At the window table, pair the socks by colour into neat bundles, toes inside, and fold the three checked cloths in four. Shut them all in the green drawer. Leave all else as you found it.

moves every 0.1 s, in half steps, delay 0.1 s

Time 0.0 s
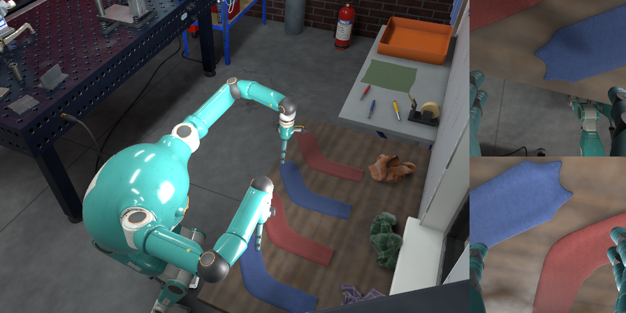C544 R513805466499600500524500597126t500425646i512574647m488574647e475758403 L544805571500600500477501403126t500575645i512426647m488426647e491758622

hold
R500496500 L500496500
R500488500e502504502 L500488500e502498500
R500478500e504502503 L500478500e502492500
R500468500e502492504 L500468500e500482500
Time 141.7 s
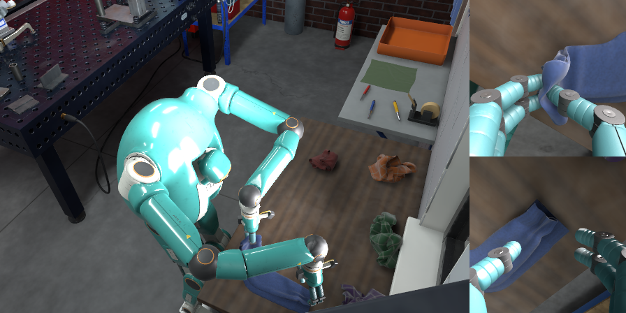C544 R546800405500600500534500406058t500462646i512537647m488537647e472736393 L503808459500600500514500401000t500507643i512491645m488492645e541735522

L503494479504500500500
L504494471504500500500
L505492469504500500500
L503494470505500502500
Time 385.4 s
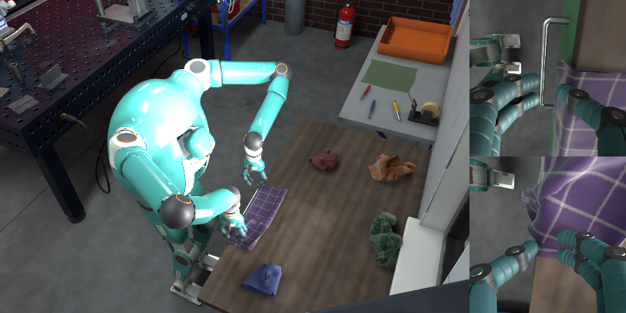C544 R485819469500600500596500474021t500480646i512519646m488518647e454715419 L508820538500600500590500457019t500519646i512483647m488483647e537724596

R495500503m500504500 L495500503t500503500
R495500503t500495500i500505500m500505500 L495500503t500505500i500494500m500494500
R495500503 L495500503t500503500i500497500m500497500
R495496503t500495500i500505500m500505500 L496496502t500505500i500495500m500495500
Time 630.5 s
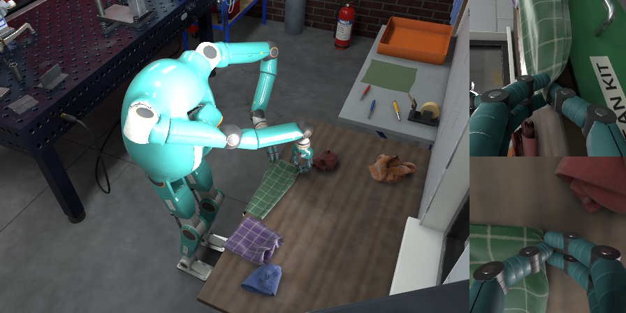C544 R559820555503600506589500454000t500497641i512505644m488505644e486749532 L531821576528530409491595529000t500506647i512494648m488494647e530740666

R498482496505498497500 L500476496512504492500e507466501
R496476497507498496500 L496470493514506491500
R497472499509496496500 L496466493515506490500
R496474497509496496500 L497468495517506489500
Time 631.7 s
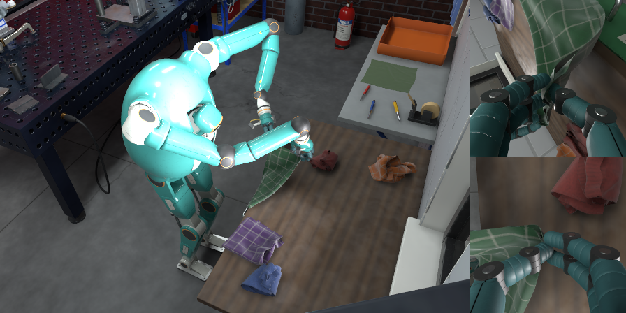C544 R559797552514594530591500458000t500497641i512504644m488505644e481762518 L531798570520553418520580557000t500506647i512494648m488494647e532712668

R502446490514500493500 L500444487512514488500e489446501
R505440491514500493500 L501440488512514488500e485442501
R506434495514500493500i500488494 L504434489513512485500e481434498
R504440494513500496500 L502438490514512487500e480434492
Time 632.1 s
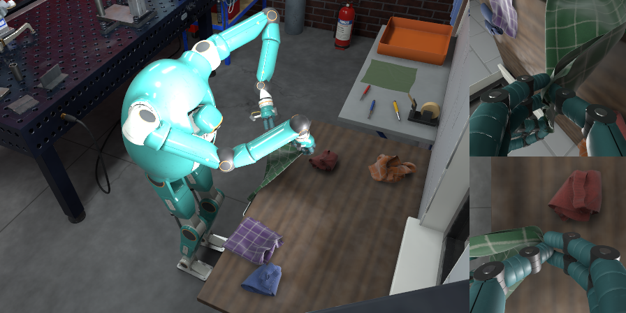C544 R560785549519589540591499458000t500497641i512504644m488505644e482762515 L531785567518559422533572562000t500506647i512494648m488494647e529699667

R505442493513500494500 L502438490512512488500e479430488
R505438493513500494500 L503436488512512488500e475420481
R504440494513500494500 L503440488514512487500
R505436493512500492500t500512493i500488494 L504438489512512488500e465420475
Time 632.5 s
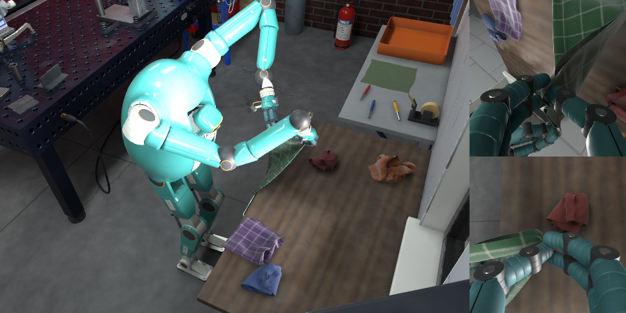C544 R561772548523584549591500458000t500499640i512503644m488502643e483759513 L532772565516565426545562564000t500506647i512494648m488494647e525684664

R504448494511500495500t500510495m500490495 L505444491509510491500e468444493
R503452496510500497500i500493497 L503448492505506493500e473466504
R504450498507500496500 L504450494504504494500e475476512
R503450496505500497500t500511494m500489495e510474484 L503448496502504495500e472480516
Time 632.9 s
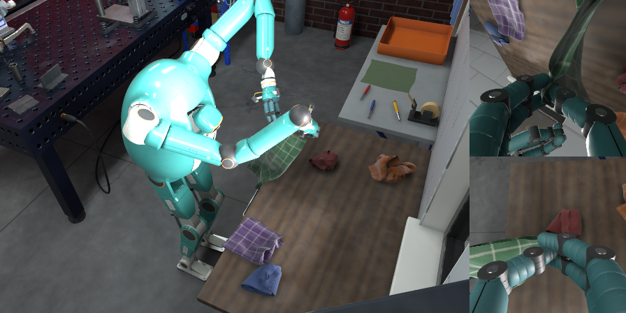C544 R562759547526579556591500458000t500502639i512498642m488502643e485754512 L532760563516569430554553565000t500506647i512494648m488494647e518671661

R503450496505500497500i500492496e512474474 L503448496501504497500e473482518
R502452495505500497500m500488495e513474480 L504448494501502497500e477488516
R503438496505500496500e510464480 L504438494500504496500e476494525
R501450497505500497500t500505497i500497499m500493497e507466479 L501450497e488508526
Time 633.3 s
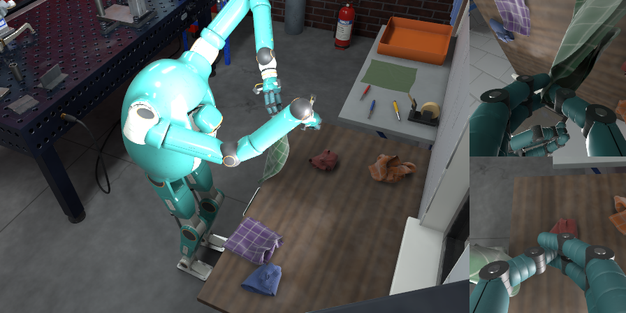C544 R563748546528576559591500458000t500503640i512498642m488502644e488748508 L533748562517570430557551564000t500506647i512494648m488494647e512667665

R499474498t500499500i500501501m500498499 L500476500502502499500e497510512
Rt500493503i500506504m500503502 L502492499e500504504
Rt500492503i500507503m500504502
Ri500507503 L500500500
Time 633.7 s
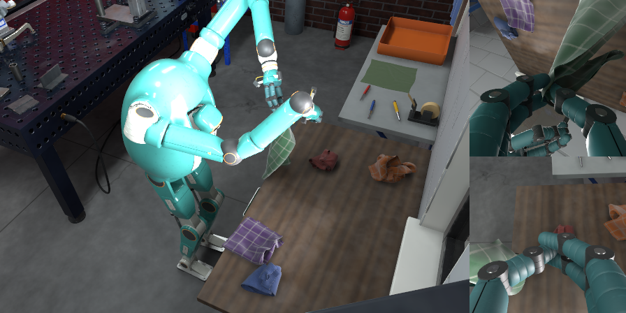C544 R563741546529574561591500458000t500501640i512499643m488503645e488744506 L533741561516570431559549564000t500505647i512494648m488494647e510668668

Rt500493503i500507503
Rt500493503m500503501
R500500500t500492502i500508503 L500500500
hold
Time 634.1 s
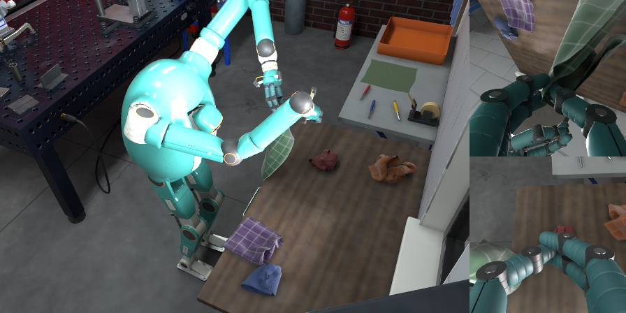C544 R563741546529574561591499458000t500500641i512500644m488504645e489744506 L533741561516570431559549564000t500505647i512494648m488494647e510668668

Ri500508503
Rt500492503i500509503
hold
hold
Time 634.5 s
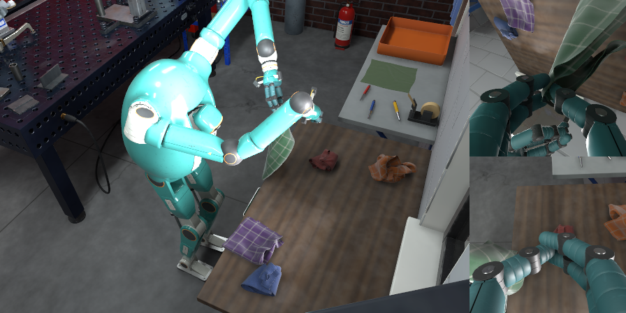C544 R563741546529574561591500458000t500498640i512499644m488506646e489744506 L533741561516570431559549564000t500505647i512494648m488494647e510668668

Rt500492503i500510504
hold
Rt500488504i500511505m500500501
Rm500499501
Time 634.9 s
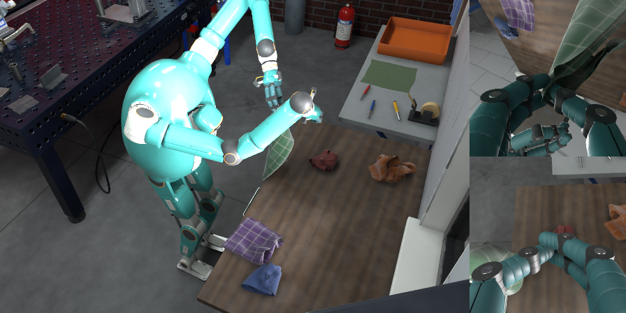C544 R563741546529574561591500458000t500497640i512500644m488506646e489744506 L533741561516570431559549564000t500505647i512494648m488494647e510668668

Rt500493502i500503502
Rt500496501i500499500
Rm500499500
Rt500496501i500497499
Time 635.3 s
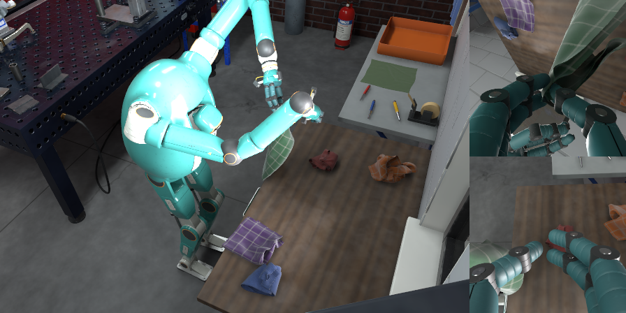C544 R563741546529574561591500458005t500486644i512509648m488506647e489744506 L533741561516570431559549564000t500505647i512494648m488494647e510668668

Rt500503498i500492496m500493497
Rt500513494i500486493m500486493
Rt500521490i500482490m500482490
hold
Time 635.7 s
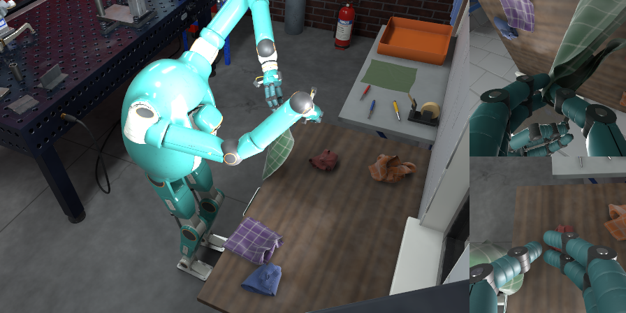C544 R563741546529574561591500458000t500488642i512502645m488500645e489744506 L533741561516570431559549564000t500505647i512494648m488494647e510668668

Rt500508496i500494497m500493496
Rt500501500i500499500m500498499
Rt500494502i500504502m500503501
Rt500492503i500505503m500505502
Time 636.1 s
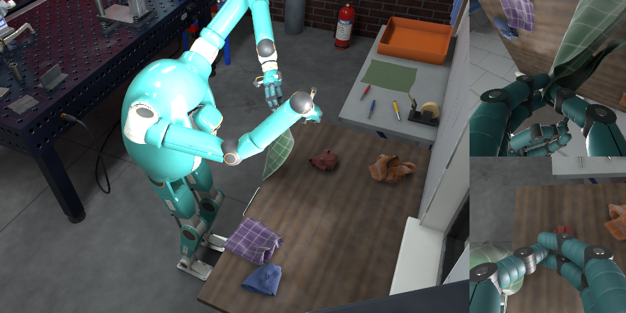C544 R563741546529574561591500458000t500492641i512498643m488498643e489744506 L533741561516570431559549564000t500505647i512494648m488494647e510668668

hold
Rt500500501i500500501m500500501
Rt500512495i500491495m500492496
Rt500520490i500485491m500485492
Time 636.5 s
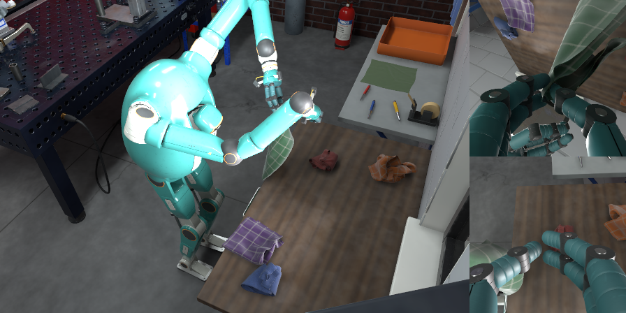C544 R563741546529574561591500458000t500485644i512502646m488502645e489744506 L533741561516570431559549564000t500505647i512494648m488494647e510668668

Rt500517491i500486492
Rt500510495i500492496m500492495
Rt500503499i500497499m500497499
Rt500497501i500502501m500502501
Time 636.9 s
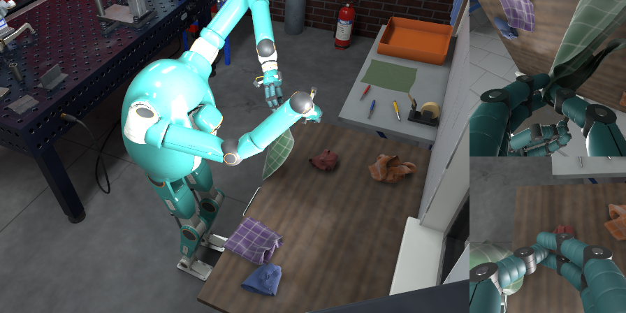C544 R563741546529574561591500458000t500492641i512497643m488497643e489744506 L533741561516570431559549564000t500505647i512494648m488494647e510668668

Rt500492503i500505503m500505503
Ri500505502m500505502
Rt500495502 E500499
Rt500499501i500501500m500501500 E500483
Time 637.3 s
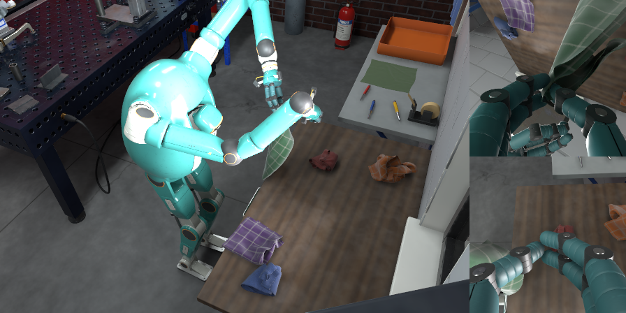C544 R563741546529574561591500458000t500486643i512501645m488501646e489744506 L533741561516570431559549564000t500505647i512494648m488494647e510668668

E500456
E500427
Rt500501500 E500411
Rt500501500i500499500m500499500 E500417
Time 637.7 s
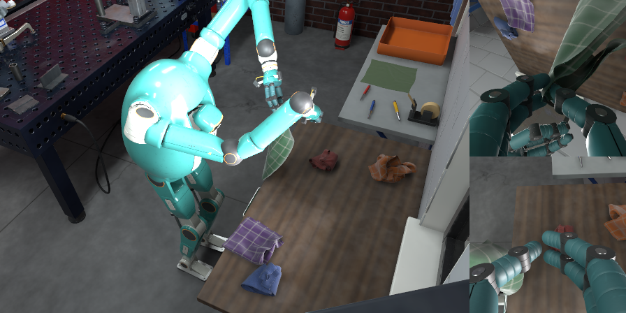C544 R563741546529574561591500458000t500485644i512503646m488502646e489744506 L533741561516570431559549564000t500505647i512494648m488494647e510668668

E500443
hold
hold
hold
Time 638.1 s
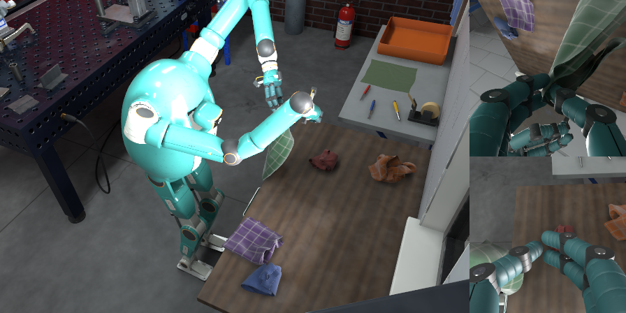C544 R563741546529574561591500458000t500486644i512502646m488502646e489744506 L533741561516570431559549564000t500505647i512494648m488494647e510668668

hold
hold
hold
R495502489502502499500 L502494499
R487502477505504496500t500503501i500508501m500508501e488522475 L502488499500498500500e501506506
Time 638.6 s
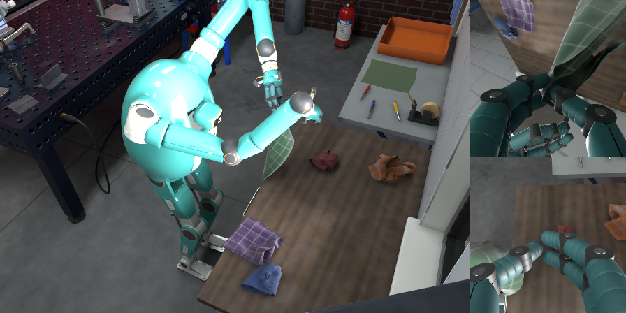C544 R563741546529574561591499458000t500486644i512502646m488502646e489744506 L533741561516570431559549564000t500505647i512494648m488494647e510668668

R481504465506508495500e480534459 L504482498500496500500e500508509
R476506456508510494500t500501501i500508501m500509501e474538451 L504480498502494499500e499504507
R475506452510510493500e468540449 L505478497501494497500e498502505
R474504451512508492500t500498500i500504500m500504500e464536449 L505474497501496497500e496502506
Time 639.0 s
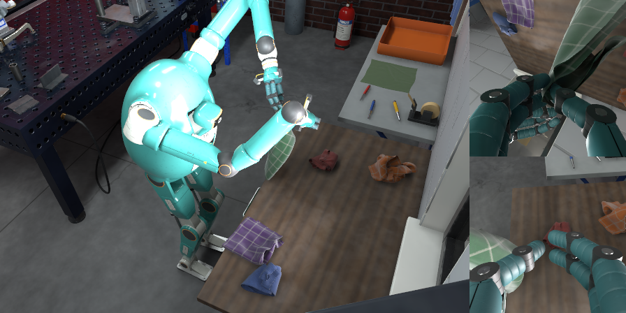C544 R559742538536569562588498452004t500488645i512509647m488509647e485751498 L534737561519570432557549566000t500505647i512494648m488494647e510670670

R475508452510508493500e465536459 L506476499502496499500e498502505
R474508451510510493500t500498500i500503500m500502500 L506476499500494500500e499504503
R475506452510510493500m500502500 L506478499500494500500e499502503
R474506455510510493500t500497500i500503500m500503500 L507478496502494499500
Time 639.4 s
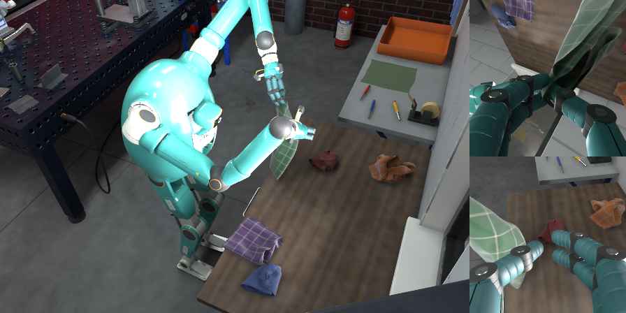C544 R554743527544562565584497445009t500486645i512513647m488513647e477759489 L536732561522570433555548568000t500505647i512494648m488494647e510670671

R471506459512512492500 L514480491502488499500e505494487
R469510464512516492500t500497500i500503500m500503500 L519486484500482500500e513496480
R467508469511520490500 L525490479499476498500e516492470
R465506475510522488500t500497500i500503500m500503500 L529490477499474498500e516486463
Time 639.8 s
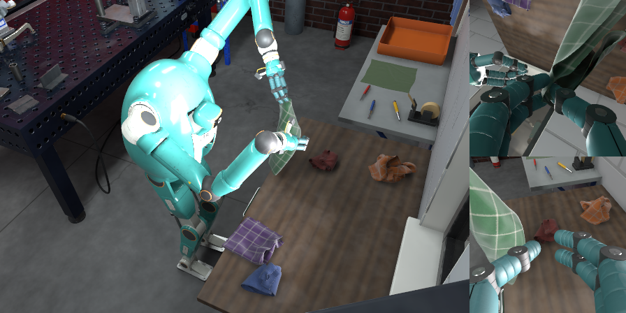C544 R547744518555554564577497436015t500483645i512516647m488515647e469769486 L540728559530571436547547574000t500505647i512494648m488494647e511669669

R466510476512522488500 L531494476500472500500e517484456
R464510477512522488500t500496500i500504500m500504500 L532494475500470500500e520488455
R465510475512522488500i500503500 L532494474500472500500
R465508475510522488500t500497500i500504500m500504500 L530492474500472500500
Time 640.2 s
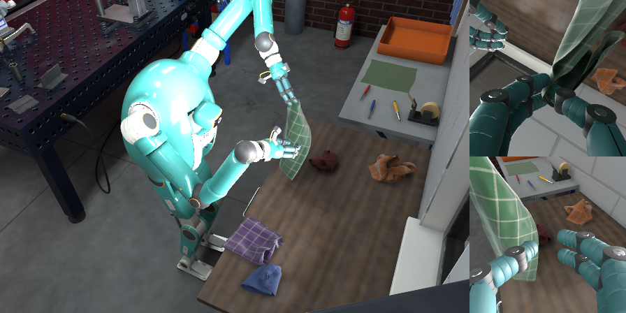C544 R540746513570543557564496424022t500480645i512519647m488519647e458780487 L547727553543571444531547583000t500505647i512494648m488494647e515666660

R464510475513522489500t500498500 L530494474500472500500
R468508480512522488500t500498500 L530492474500472500500
R477510493507522488500 L531494472500470500500
R485510510505522488500t500498500i500502500m500502500 L533498466500470500500
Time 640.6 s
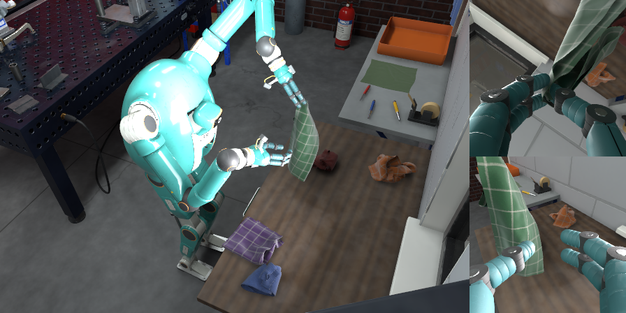C544 R533747507583532547550498413028t500477645i512522647m488522647e447790492 L554725548554571454513547587000t500505647i512494648m488494647e517662648

R490508520505520488500 L535500463500472500500
R492506524505520488500t500498500i500502500m500502500 L535498463500472500500e501488428
R492508524504520489500 L533498464500472500500e495488427
R490508525504520489500t500498500i500501500m500501500 L533498462500472500500
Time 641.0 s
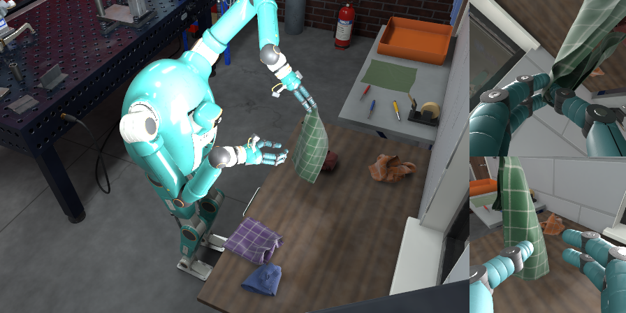C544 R531749511591522534535498407031t500475645i512524647m488524647e440797503 L562725541562571467493547588000t500505647i512494648m488494647e518659632

R492506524505520488500t500499500i500501500m500501500 L533498462500472500500
R493506526505522488500t500499500i500502500m500502500 L534498461499472498500
R493508526505522488500t500499500e455514564 L535498463499472498500
R493508523504518489500i500501500m500501500e454512538 L532498465500472500500
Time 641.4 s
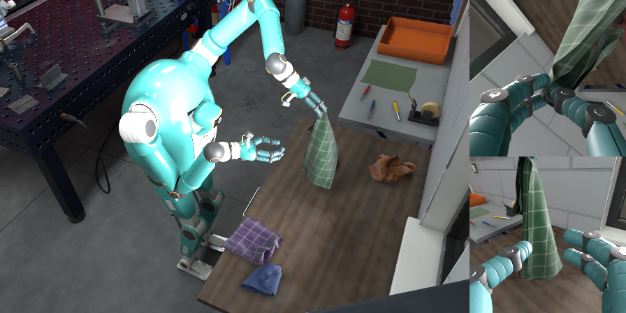C544 R529750516597514519520499402034t500474645i512525647m488525647e432801518 L570724533568571481475547584000t500505647i512494648m488494647e518659616

R495502513501510493500e470508501 L518500478500484500500
R497500504501504497500e484504472
Re490502456 L501498502499500498500
R500502504500502500500e490502474 L505498497499496498500
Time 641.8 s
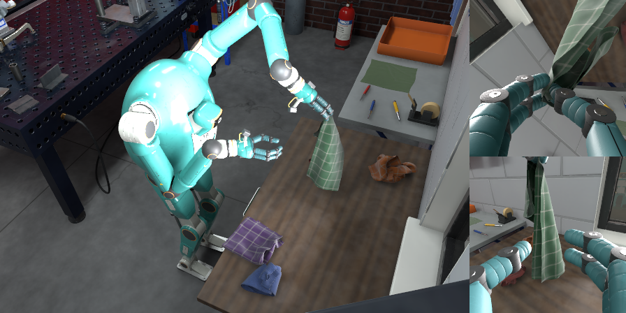C544 R528751518599509512512499401035t500473645i512526647m488526647e425803520 L573724529569571488466547581000t500505647i512494648m488494647e518662607

R498504510501506497500e486504509 L512500488500490500500
R497504508503506496500 L511502486500490500500
R499500503501504497500 L505500493
hold
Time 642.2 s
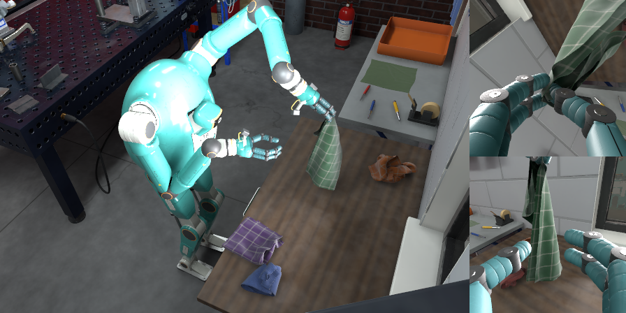C544 R528751520599507509509500400035t500473645i512526647m488526647e423804519 L575724527570571492462547579000t500505647i512494648m488494647e518663603

hold
hold
R500502500
hold
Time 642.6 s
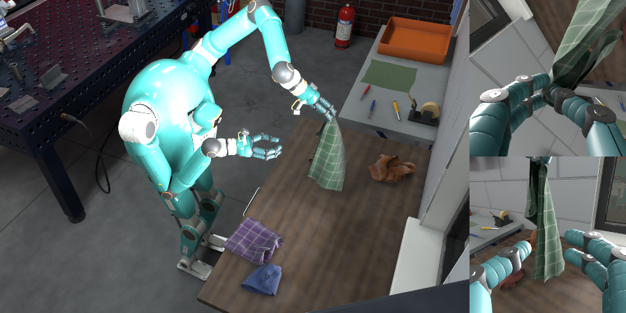C544 R528751520599507509509500400035t500473645i512526647m488526647e423804520 L575724527571570491462548579000t500505647i512494648m488494647e518663603

hold
hold
hold
hold
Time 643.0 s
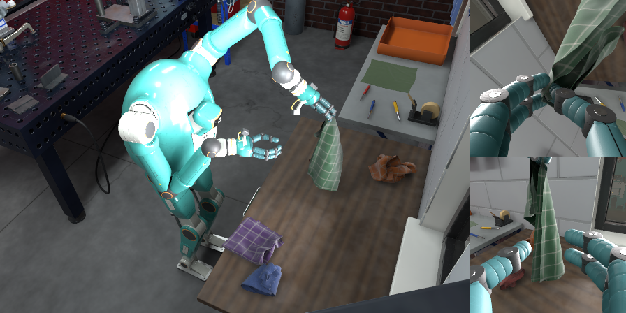C544 R528751520599507509509500400035t500473645i512526647m488526647e422804520 L575724527571570491462548579000t500505647i512494648m488494647e518663603

hold
hold
hold
hold
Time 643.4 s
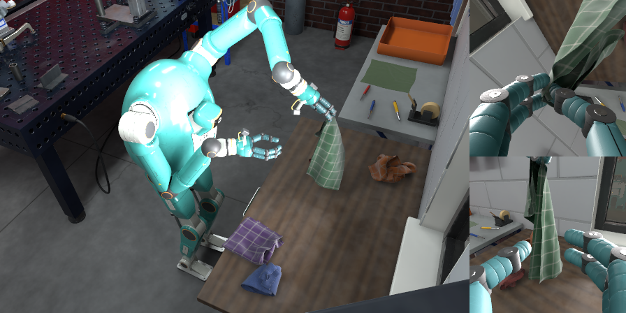C544 R528751520599507509509500400035t500473645i512526647m488526647e422804520 L575724527571570491462548579000t500505647i512494648m488494647e518663603

hold
hold
hold
hold
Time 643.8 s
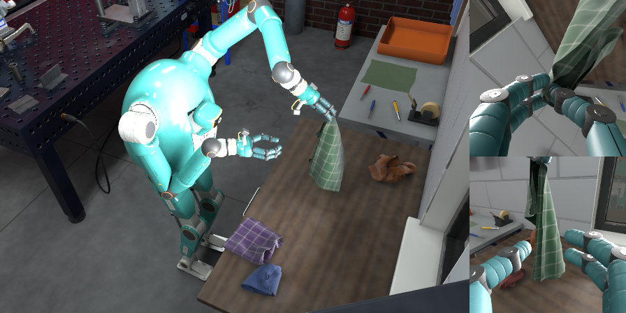C544 R528751520599507509509500400035t500473645i512526647m488526647e422804520 L575724527571570491462548579000t500505647i512494648m488494647e518663603

hold
hold
hold
hold
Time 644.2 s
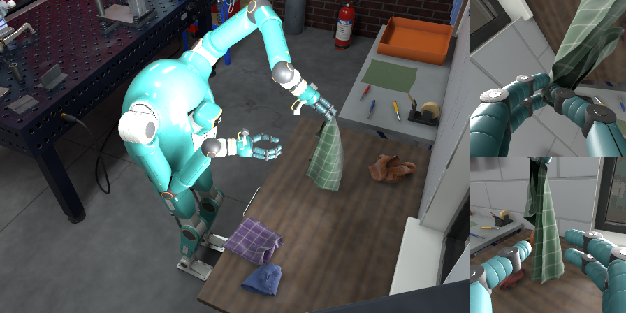C544 R528751520599507509509500400035t500473645i512526647m488526647e422804520 L575724527571570491462548579000t500505647i512494648m488494647e518663603

hold
hold
hold
hold
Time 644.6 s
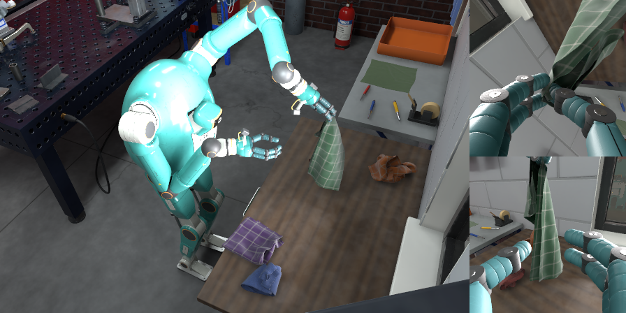C544 R528751520599507509509500400035t500473645i512526647m488526647e422804520 L575724527571570491462548579000t500505647i512494648m488494647e518663603

hold
hold
hold
hold
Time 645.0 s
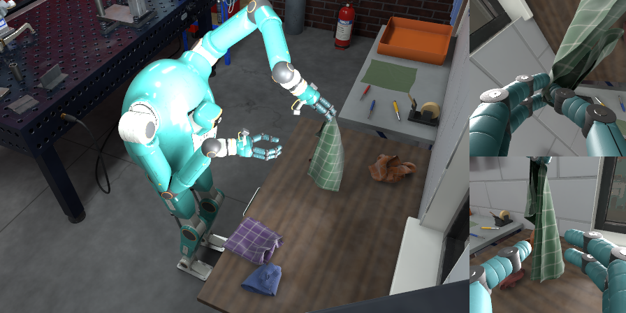C544 R528751520599507509509500400035t500473645i512526647m488526647e422804520 L575724527571570491462548579000t500505647i512494648m488494647e518663603

hold
R508504503500496500500
R517510507502492499500i500499500m500499500
R526516512501490497500t500504499i500497499m500497499
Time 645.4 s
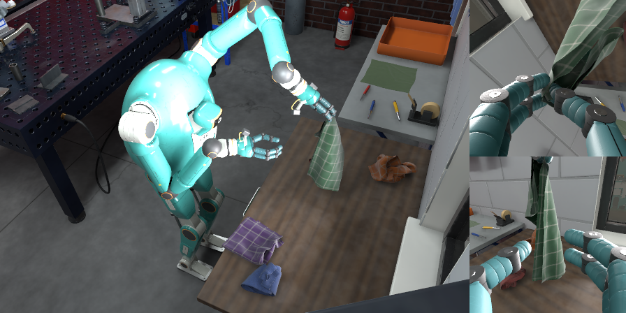C544 R529752521599507511511500401035t500473645i512526647m488526647e423804519 L575724527571570491462548579000t500505647i512494648m488494647e518663603

R533522517499486498500t500503500i500497500m500497500
R536524518499484498500t500506499i500495499m500495499
R537522517501484497500t500502500i500498500m500497500
R537522517501484497500t500504499i500497499m500497499
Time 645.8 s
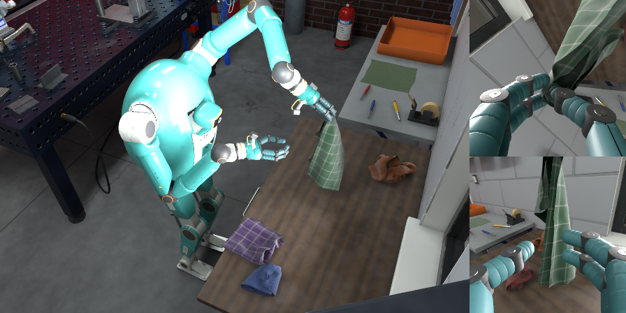C544 R536756524598505521521500402027t500478645i512522646m488522646e424803514 L575724527571570491462548579000t500505647i512494648m488494647e518663603

R536522518501484497500t500509497i500493498m500493498
R534522515499486498500t500501500i500499500m500499500
R533516513499488498500t500505499i500496499m500496499
R530510512500490500500t500498502i500501501m500501501
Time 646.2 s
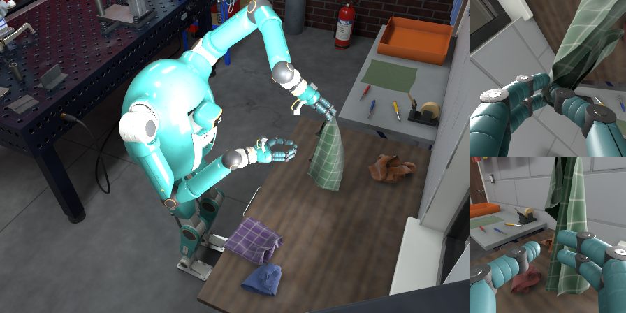C544 R544761528595504531532500405019t500482644i512518645m488518645e427802506 L575724527571570491462548579000t500505647i512494648m488494647e518663603

R528508513500492500500t500503500i500497500m500497500
R526506512500492500500t500498501i500501501m500501501
R526504512500492500500t500503500i500498500m500498500
R528504511500494500500t500497501i500501501m500502501
